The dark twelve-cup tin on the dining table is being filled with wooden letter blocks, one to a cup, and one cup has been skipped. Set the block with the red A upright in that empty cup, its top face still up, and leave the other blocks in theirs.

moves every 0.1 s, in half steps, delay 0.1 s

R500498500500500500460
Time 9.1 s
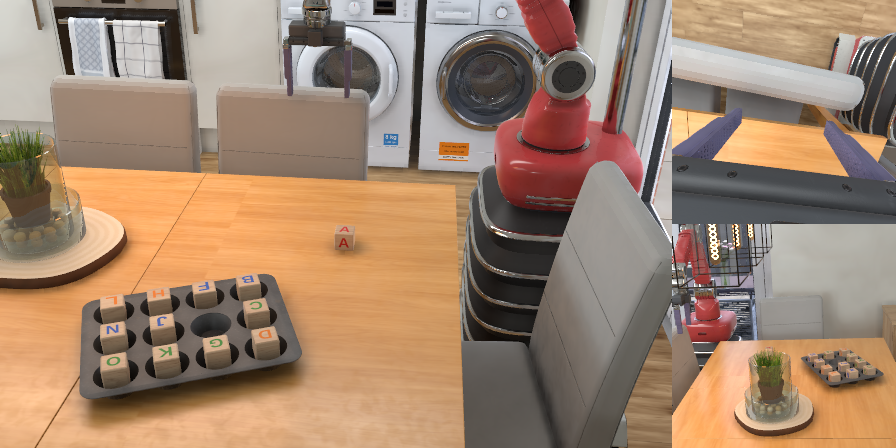C530 R489658684500600500599500488128

R503502486496500499460
R506506464490500502460
R511512436482500502500
R515516414474500503500
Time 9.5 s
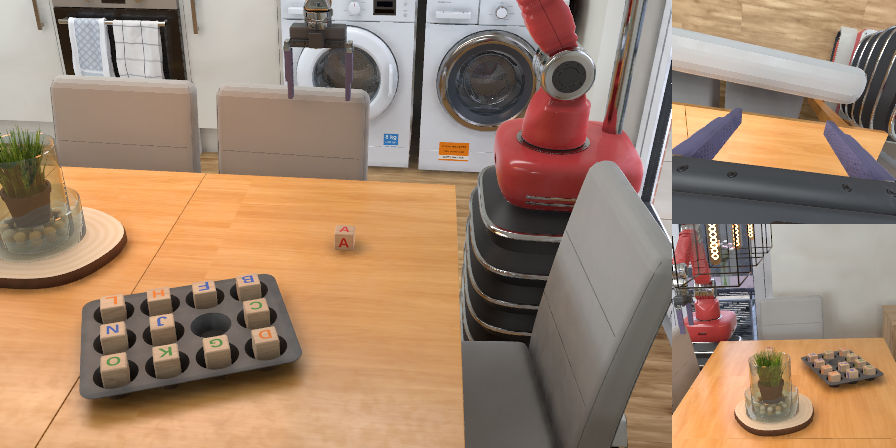C530 R490659677499600494599500488123

R518520398467500503460
R520522391465500504460
R521524388465500504465
R520524386465500504500
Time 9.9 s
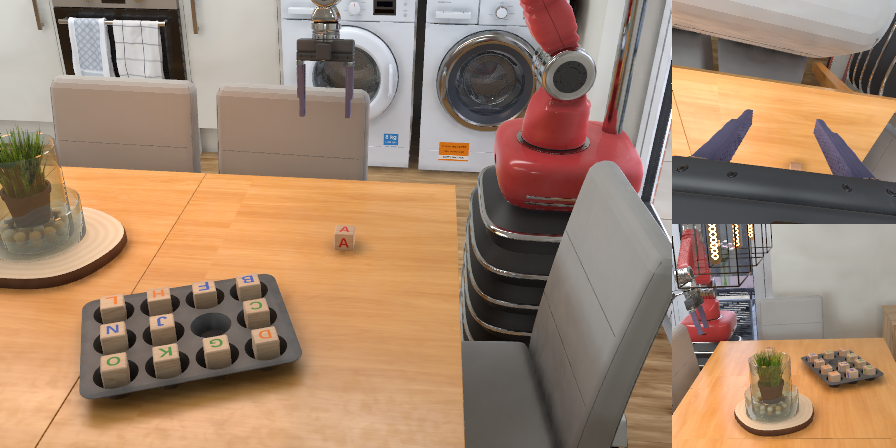C530 R494664656496596472599500488087

R520526386463500505500
R520528386463500505500
R521530388463500505500
R521532388463500505500
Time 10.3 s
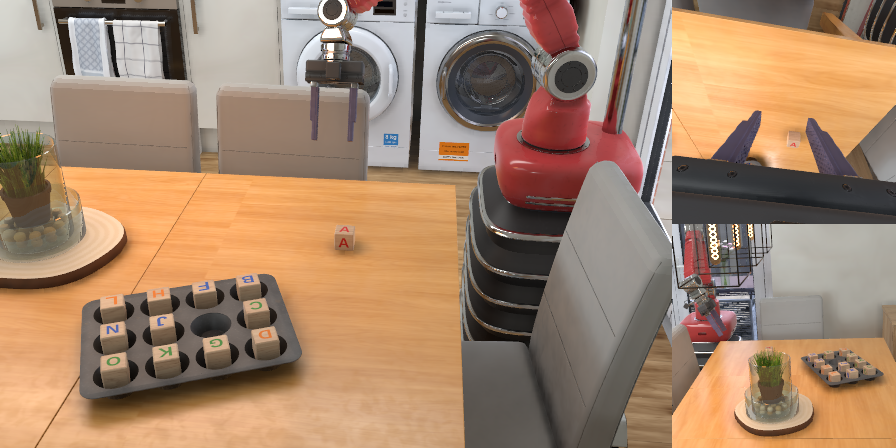C530 R498670633494587450599500488070

R521534393463500505500
R519536393463500505500
R516542396465500504500
R514546399465500504500
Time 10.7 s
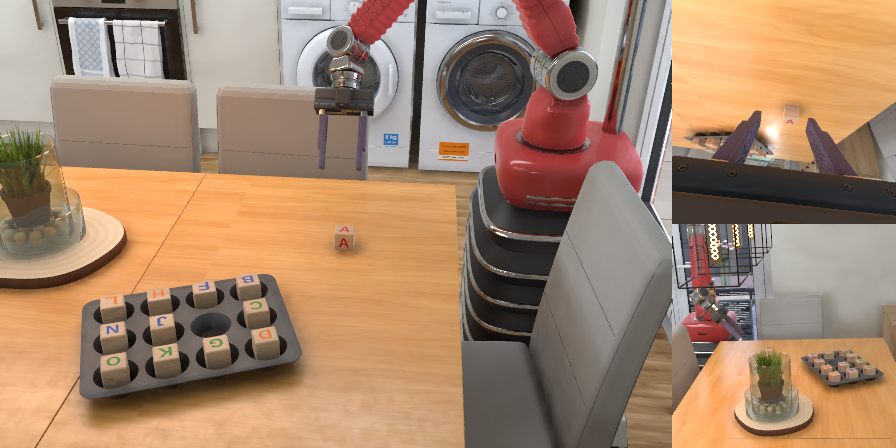C530 R502678612492572431599500488070

R512546410468500505500
R509544426470500505500
R506536447478500504500
R503528463488500502500
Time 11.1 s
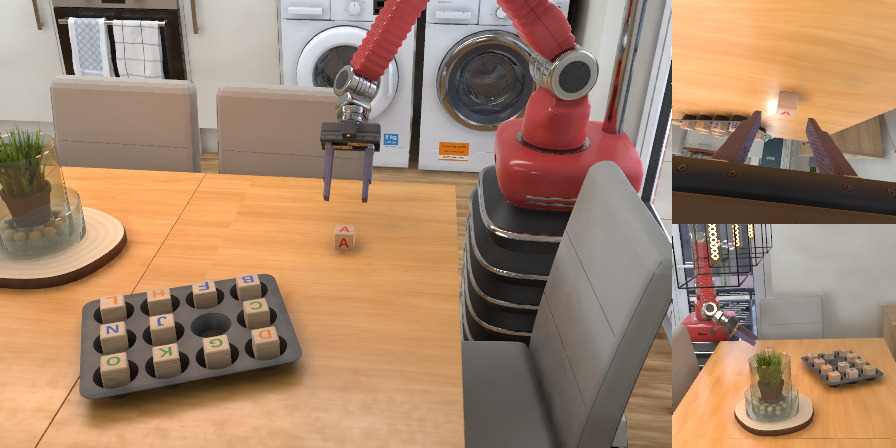C530 R504687597490558419599500488070

R503516478
hold
hold
hold
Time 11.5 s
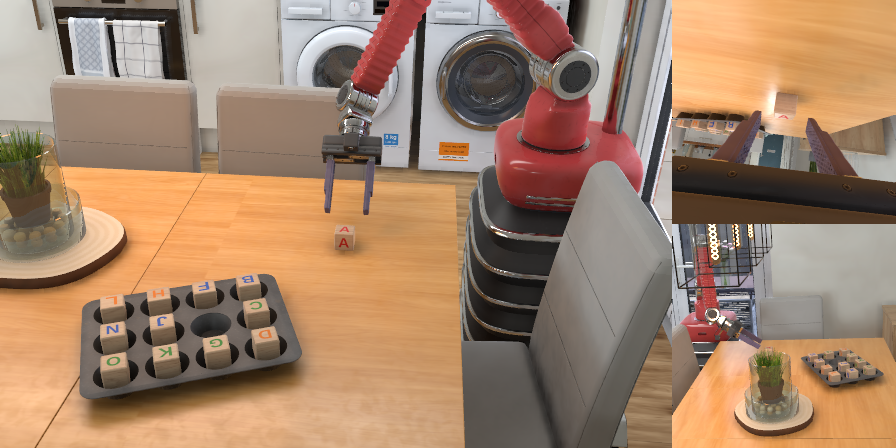C530 R505689594490556418599500488070

R500498500
hold
hold
R500496500
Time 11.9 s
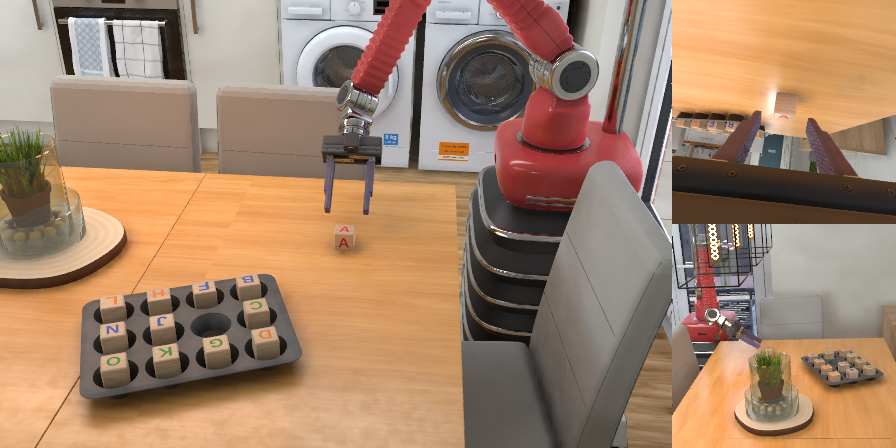C530 R505690594490556418599500488070

hold
hold
hold
R498508482
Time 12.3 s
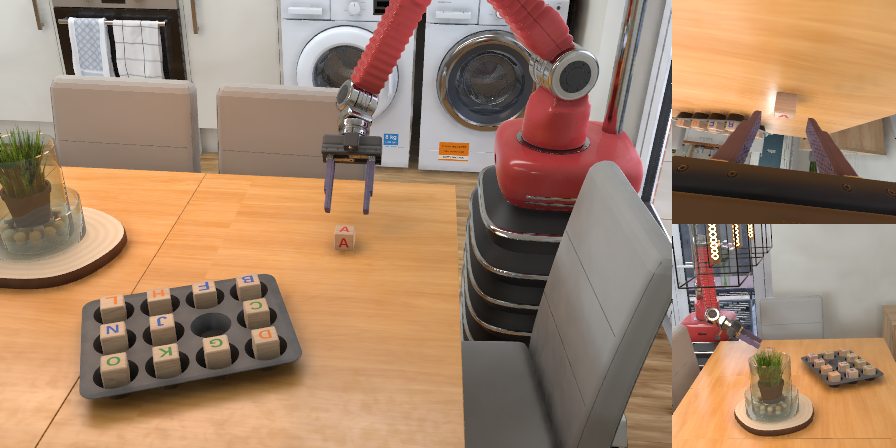C530 R505689594490556418599500488070

R497520463
R496526453
R495524457500500500486
R496520465
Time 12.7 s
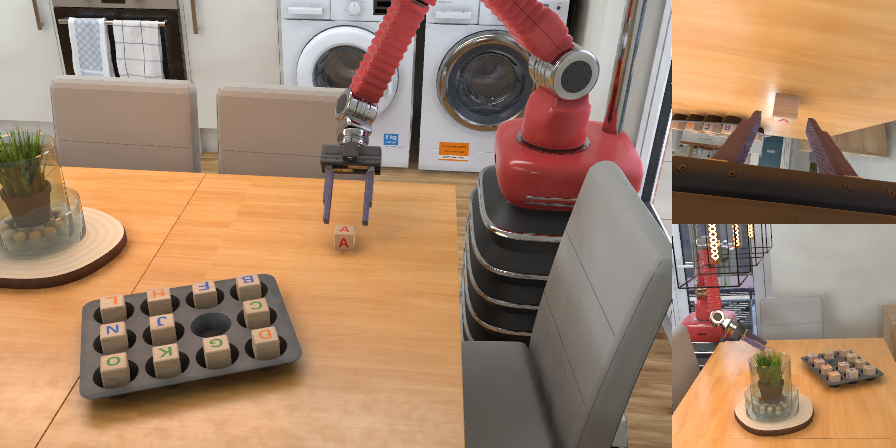C530 R504694586490556418599500488070

R497514475
hold
R499500496
hold
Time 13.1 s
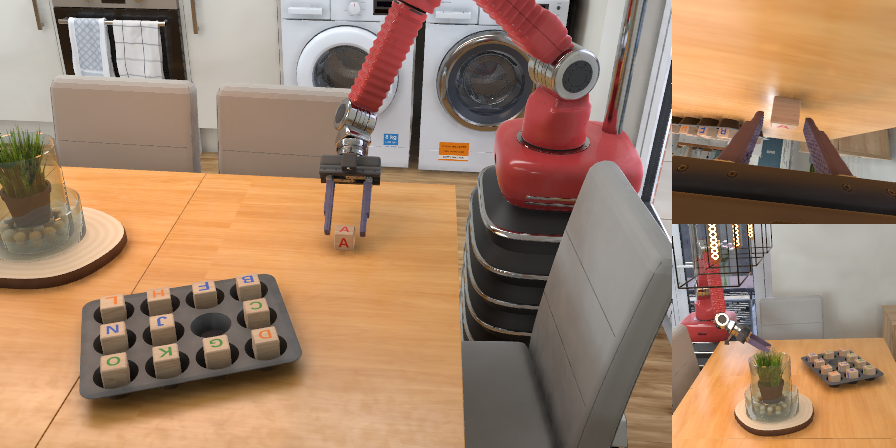C530 R504696582490556418599500488056

R500498500500500500460
R501498502500500500460
R500498500500500500460
R500498500498500501460
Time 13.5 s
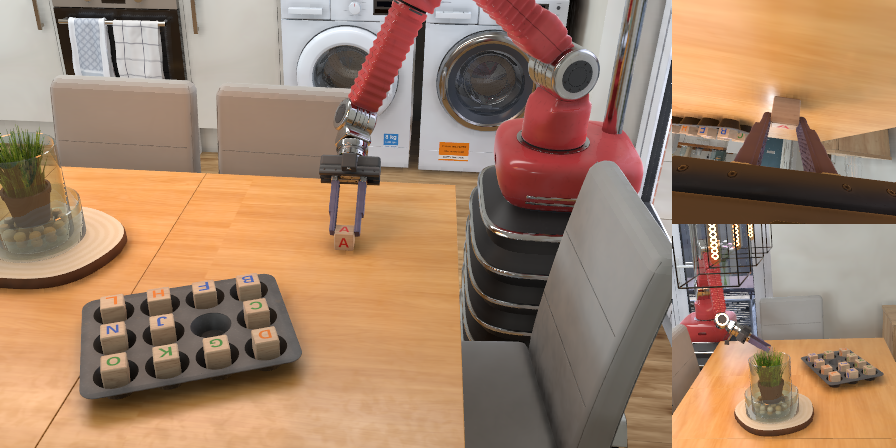C530 R503696582490556418599500488039

hold
hold
hold
hold
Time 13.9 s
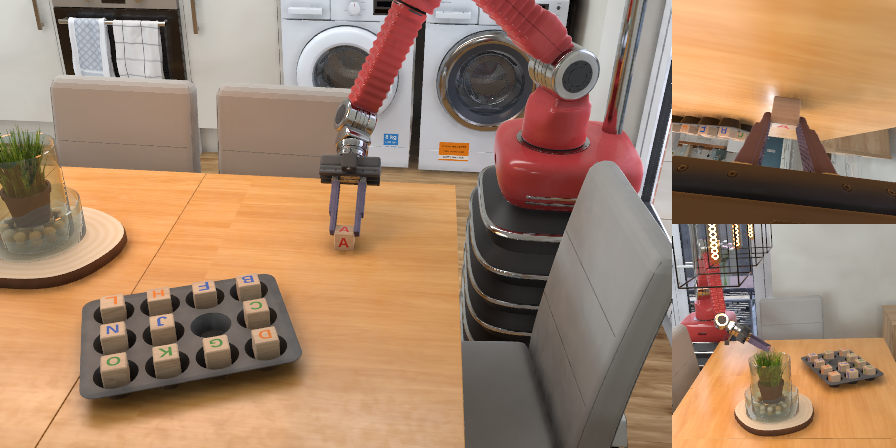C530 R503696582490556417599500488039

hold
R500478500
R499458496
R491434486
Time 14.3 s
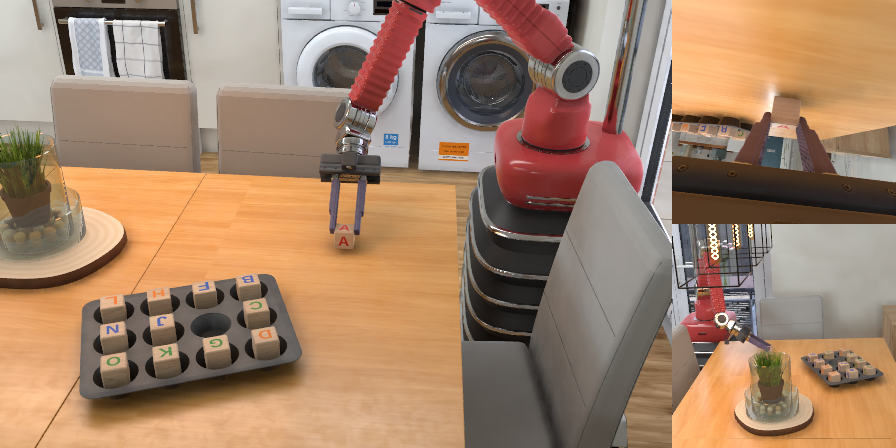C530 R503693582490556418599500488039

R481426471
R464426447
R448438427
R439456414
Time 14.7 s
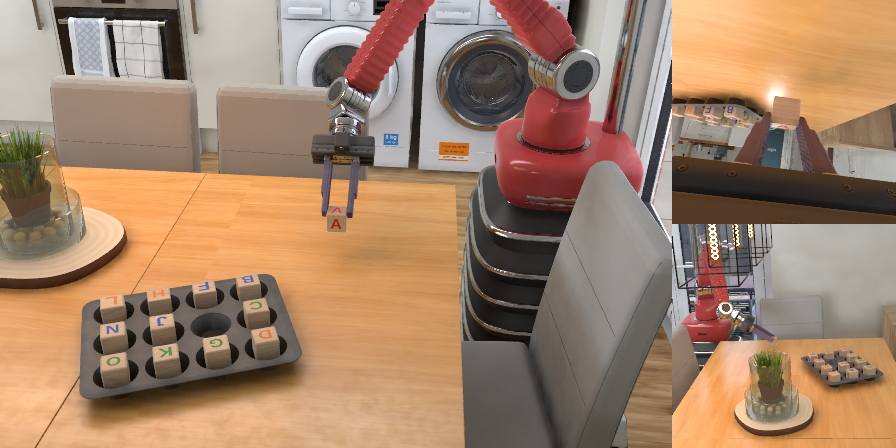C530 R497679573490556418599500488039

R435468409
R434480405
R430486406500502500500
R429492404500508500500
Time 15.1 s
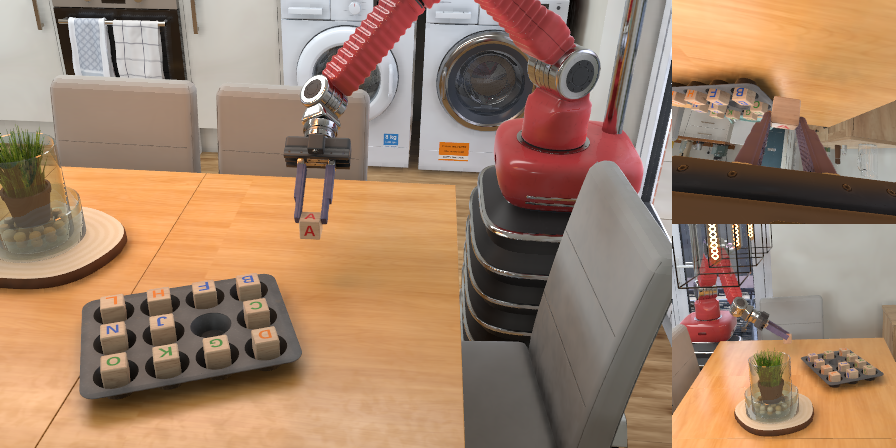C530 R483675554491556418599500489039

R427496405498514501500
R427500405498520501500
R425502406498524501500
R425502404498526501500
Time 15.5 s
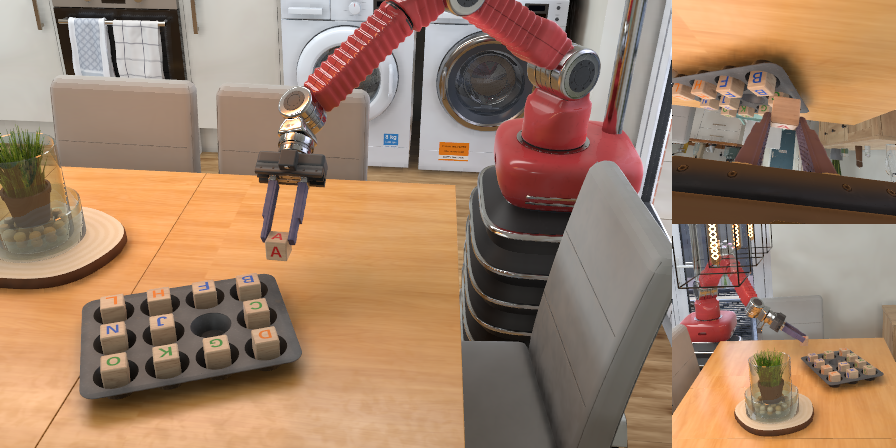C530 R469675534482556419597499477039

R424506406499528503500
R427508410501526502500
R430510413501526502500
R439512424498522501500
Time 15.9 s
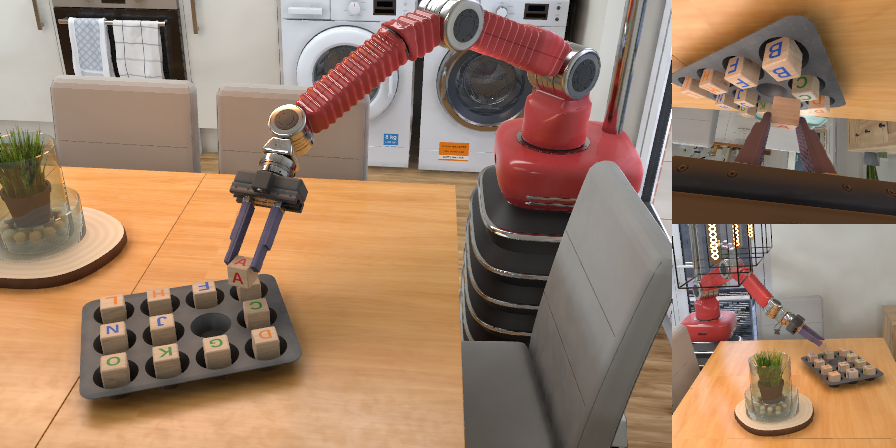C530 R454676516468557424592500461039

R447512436498518501500
R460510455498514501500
R474506469498510501500
R486502484499506503500
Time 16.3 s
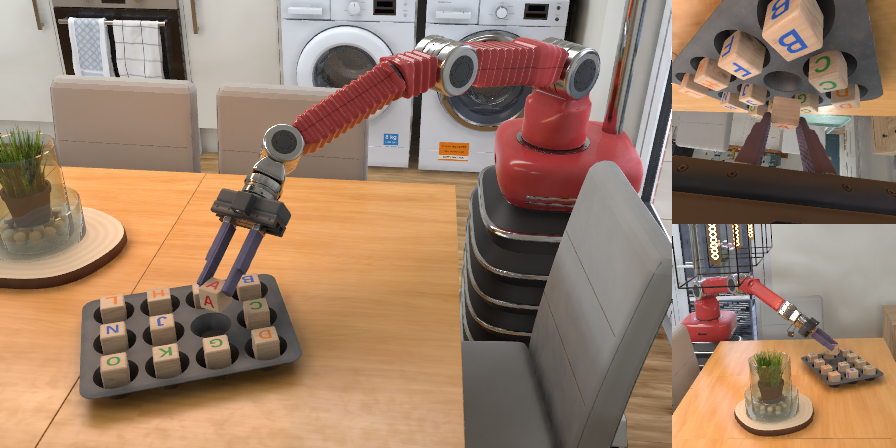C530 R446679506460556427588500452039

hold
hold
R499498503
hold
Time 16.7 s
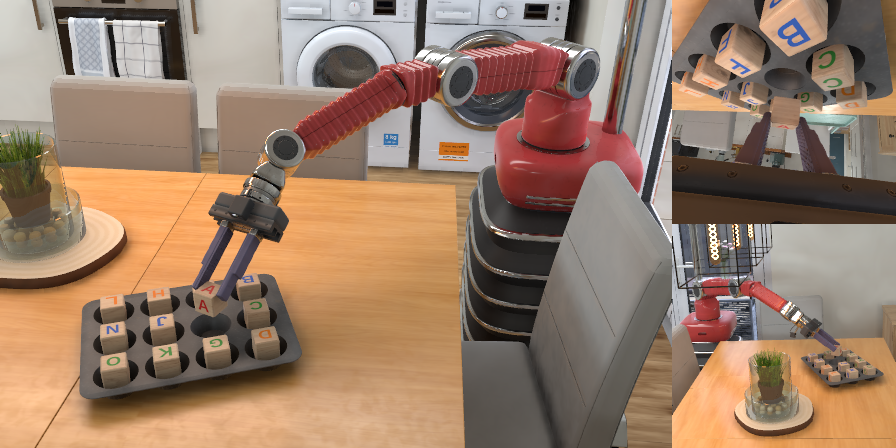C530 R446679505459556428587500451039

R497504503
R493518505
R491534505499502498500
R493542505
